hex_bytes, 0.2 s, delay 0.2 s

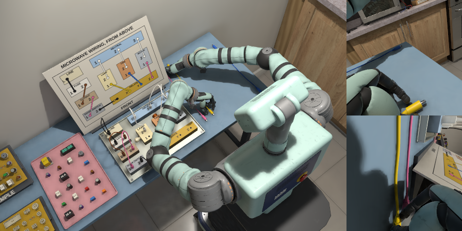R -96 1278 956, -45 65 62, -81 0 -59, 2, tips 13 28 104, 14 48 106, 6 37 59. L 83 1271 708, 26 90 -34, -80 0 -60, 12, tips 13 -22 104, 13 -56 105, 5 -37 62. Base. Camera 1289, -6 88 47, 100 6 0

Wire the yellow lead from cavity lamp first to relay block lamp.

7BC8097C2800800800FE38008008008008008008008017EF800800800800800800D9E800800800800800800800800800800800800
